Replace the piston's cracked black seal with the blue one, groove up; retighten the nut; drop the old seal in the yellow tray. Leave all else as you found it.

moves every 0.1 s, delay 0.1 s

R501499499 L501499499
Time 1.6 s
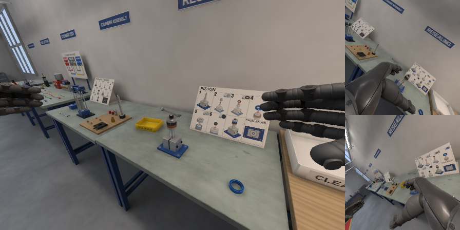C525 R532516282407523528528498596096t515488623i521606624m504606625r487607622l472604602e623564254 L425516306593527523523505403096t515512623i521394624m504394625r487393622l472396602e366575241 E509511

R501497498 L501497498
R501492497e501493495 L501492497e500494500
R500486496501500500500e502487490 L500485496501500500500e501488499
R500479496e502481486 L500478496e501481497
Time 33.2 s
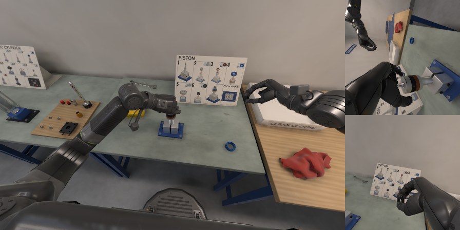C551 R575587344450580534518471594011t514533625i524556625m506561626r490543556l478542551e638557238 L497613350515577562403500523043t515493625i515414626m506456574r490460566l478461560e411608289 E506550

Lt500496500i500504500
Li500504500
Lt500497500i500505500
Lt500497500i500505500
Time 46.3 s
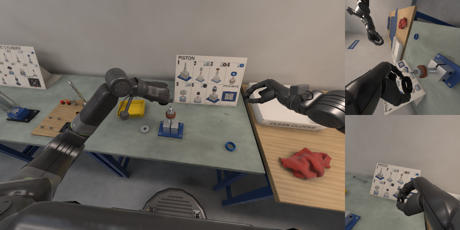C551 R575587344450580534518471594011t515533624i524557625m506561625r490543556l478542551e638557238 L487601356510577563401500517028t515483624i516424625m506456563r490458556l478459551e406602292 E506550

L455528525501492500500
L457533524501492500500
L458535524501492500500
L457534524501492500500
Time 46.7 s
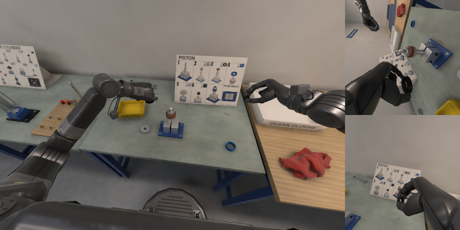C551 R575587344450580534518471594011t515533624i524557625m506561625r490543556l478542551e638557238 L469611366504577564400500506028t515483624i516424625m506456563r490458556l478459551e399603284 E506550

L457534524501492500500
L458534524501493500500
L458535524501493501500
L460532523501493501500
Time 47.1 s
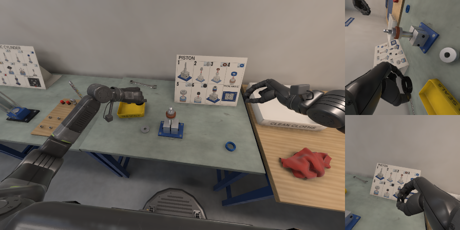C551 R575587344450580534518471594011t515533624i524557625m506561625r490543556l478542551e638557238 L452625376497576565400500495028t515483624i516424625m506456563r490458556l478459551e395604279 E506550

L463529521501493500500
Rt499516495i499496499 L469524517501494500500
L475520514501495500500
L485512508
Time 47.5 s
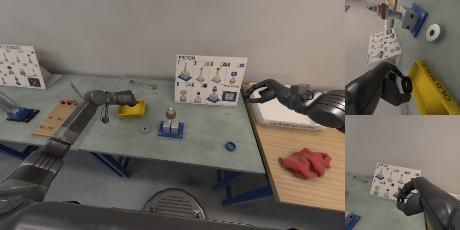C551 R575587344450580534518471594011t515533624i524557625m506561625r490543556l478542551e638557238 L437637384491575565401500486028t515483624i516424625m506456563r490458556l478459551e396605278 E506550

hold
hold
L500499500
hold
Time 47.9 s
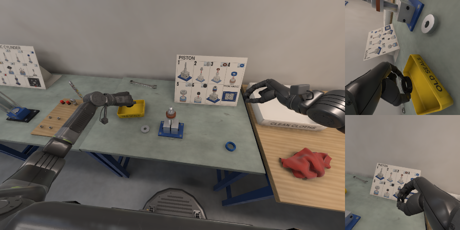C551 R575587344450580534518471594011t515534624i524557626m506561626r490543556l478542551e638557238 L433640386489575565401500484028t515483624i516424625m506456563r490458556l478459551e397605279 E506550

L500499500500499500500
hold
hold
hold
L500511499
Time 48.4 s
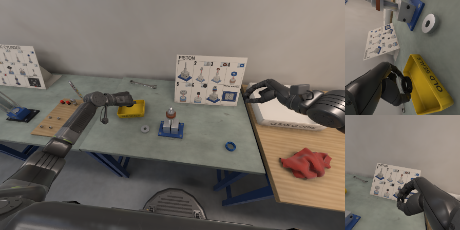C551 R575587344450580534518471594011t515534624i524557626m506561626r490543556l478542551e638557238 L433640386489575565401500483028t515483624i516424625m506456563r490458556l478459551e397605279 E506550

L500523499
L501529498t502482497i501518497m500499500r499499500l500499500
L501524499
L501516499
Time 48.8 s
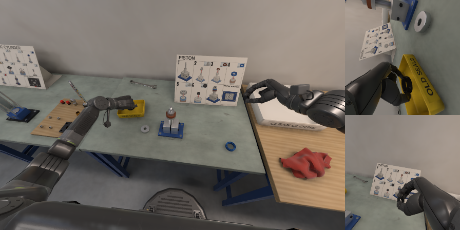C551 R575587344450580534518471594011t515534624i524557626m506561626r490543556l478542551e638557238 L433649386489575565401500483029t515483625i515424625m506455563r490457556l478458551e399607278 E506550

hold
Rt501515495i499495498
hold
hold
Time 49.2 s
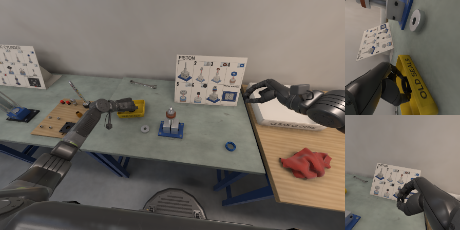C551 R575587344450580534518471594011t515534624i524557625m506561626r490543556l478542551e638557238 L433652386489575565401500483029t516483625i515424626m506455563r490457556l478458551e400609278 E506550

hold
Lt501486498i502514498
Lt500495500i500505500
Lt500501500i500499500
Lt500501500i500499500
Lt500502500i500499500
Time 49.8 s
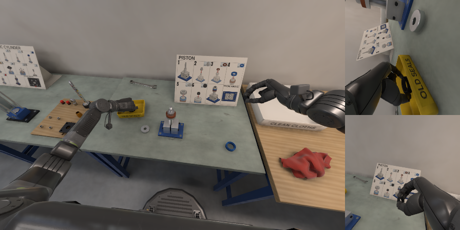C551 R575587344450580534518471594011t515534624i524557625m506561625r490543556l478542551e638557238 L433652386489575565401500483031t516485625i514422626m506455563r490457556l478458551e400609278 E506550

Lt500502500i500498500
Lt500505500i500494500m500501502r500501501l500501501
Lt499507500i500492500m500501505r500500503l500500503
Lm500502507r500501504l500501504
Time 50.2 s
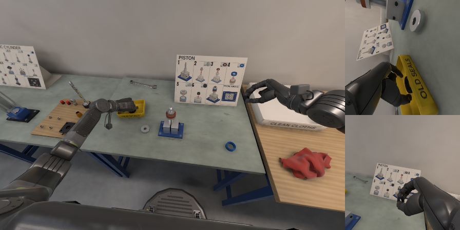C551 R575587344450580534518471594011t515534624i524557625m506561625r490543556l478542551e638557238 L433651386489575565401500483037t516489625i515418626m506456564r490458557l478458552e400608278 E506550

Lm500501507r501503505l501502506
Lm500500506r500502505
Lr500501505l501500502
Ll501500502
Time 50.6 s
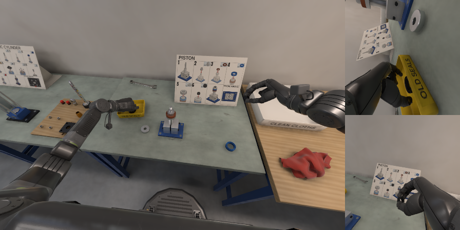C551 R575587344450580534518471594011t515534624i524557625m506561625r490543556l478542551e638557238 L433651386489575565401500483043t515493625i515413626m506457573r490460563l478460558e400608278 E506550

Lr500500502
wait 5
L501499500
hold
hold
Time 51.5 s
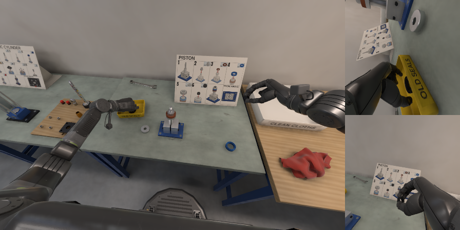C551 R575587344450580534518471594011t515534624i524557625m506561625r490543556l478542551e638557238 L434651386489575565401500483043t515493625i515413626m506456574r490460566l479460559e400609278 E506550

hold
L500487496
L501474492
L505463485500501500500
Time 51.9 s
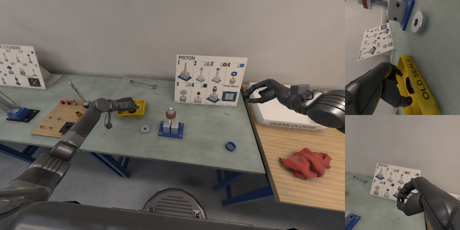C551 R575587344450580534518471594011t515534624i524557625m506561625r490543556l478542551e638557238 L434649385489575565401500483043t515493625i515413626m506456574r490460566l479460559e400608278 E506550

L511462477500503500500
L521470468500505500500e486497484
L530480461500507500500e490501481
L535488457500508500500
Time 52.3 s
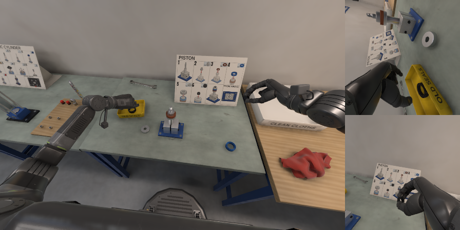C551 R575587344450580534518471594011t515534624i524557625m506561625r490543556l478542551e638557238 L440636376492575566401500488043t515493625i515413626m506456574r490460566l479460559e393605273 E506550

L536490456500508500500
Rt502515495 L536491457499508500500
L537491457499508499500
L536491457500508499500
